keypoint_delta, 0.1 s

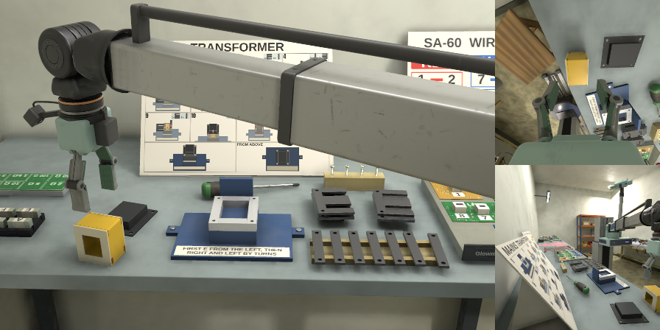R -246 387 755, 0 100 0, 32 0 95, 66. Base. Camera 505, -1 41 91, 100 2 0

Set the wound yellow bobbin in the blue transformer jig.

R496501498501500499501500499 B500500500
